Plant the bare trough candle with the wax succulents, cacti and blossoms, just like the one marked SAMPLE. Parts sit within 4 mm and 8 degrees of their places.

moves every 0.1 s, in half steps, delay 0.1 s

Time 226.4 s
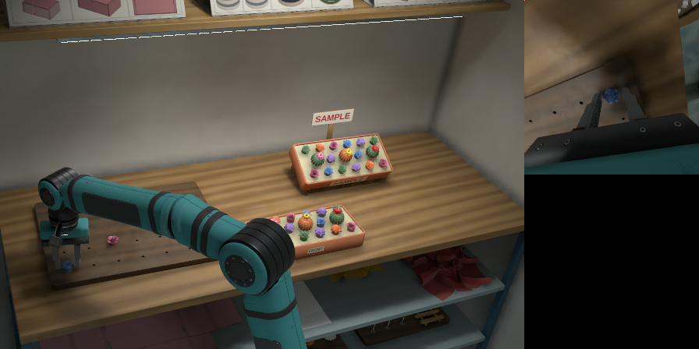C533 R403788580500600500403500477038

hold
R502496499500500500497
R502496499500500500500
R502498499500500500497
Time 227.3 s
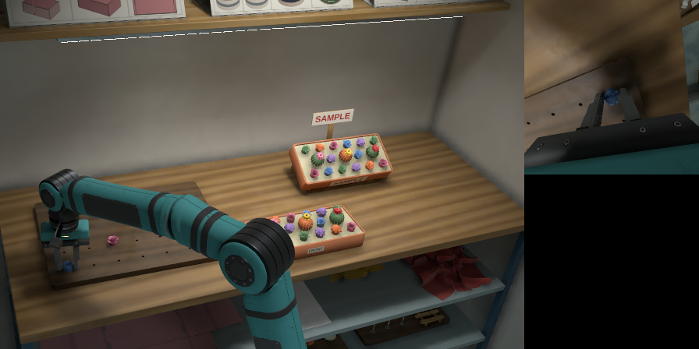C533 R403789580500600500403500477030

R504450499
R512416501
R527396506
R562408515
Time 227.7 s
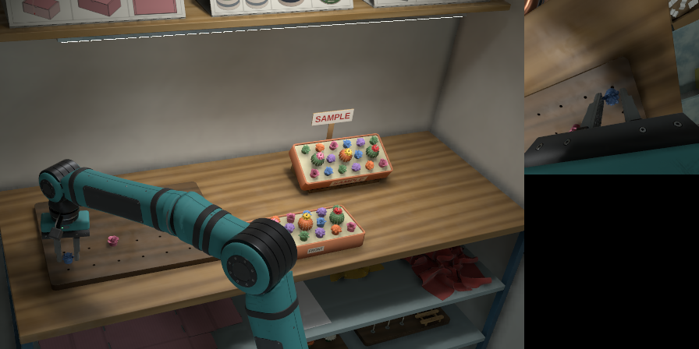C533 R404780580500600500403500477030

R597434523
R625464529
R636482532
R638490533
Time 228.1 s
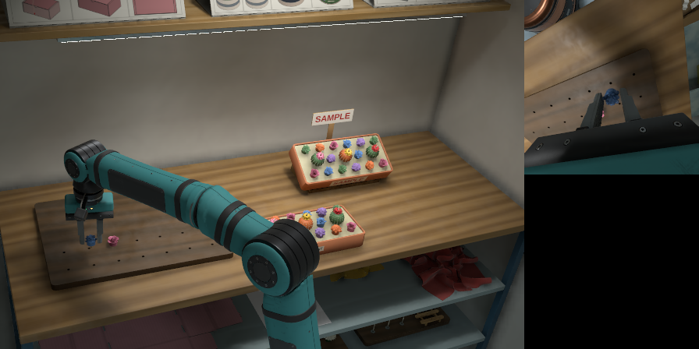C533 R421769585500600500403500477030

R638494533
R638494533
R638496535
R640494535
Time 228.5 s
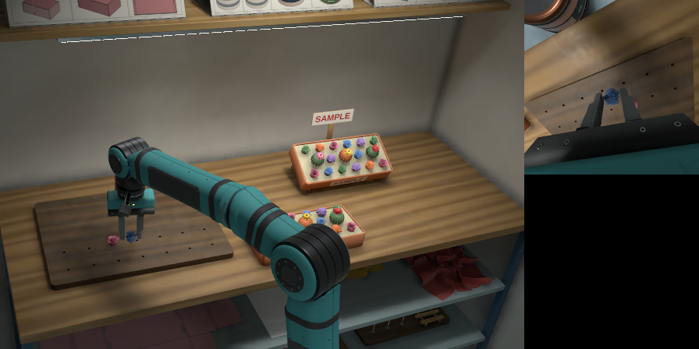C533 R444768591499600499403499477030

R640494533
R640494533
R638494533
R638496535
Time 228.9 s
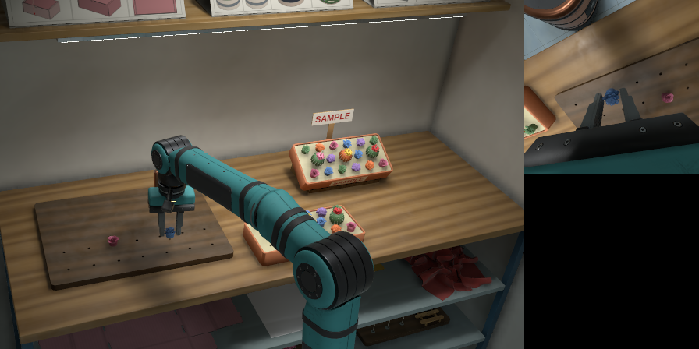C533 R468768597499600499403499477030

R638496535
R638496535
R638494533
R640496533
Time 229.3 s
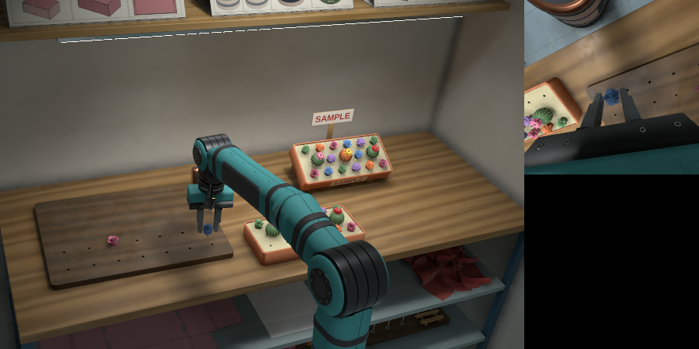C533 R492768603499600499403499477030

R640494535
R638496535
R638496535
R638498535
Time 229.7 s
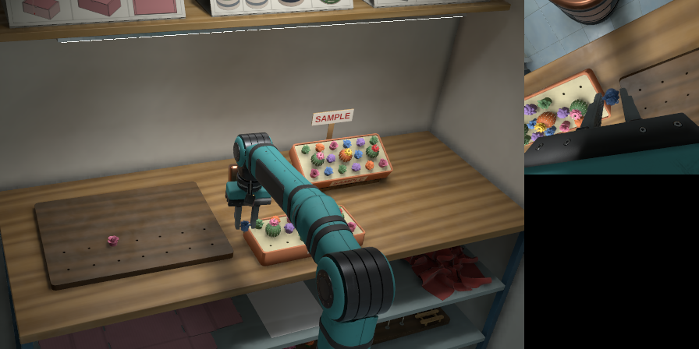C533 R516767609499600499403499477030

R636504534
R618518530
R595534523
R560542514
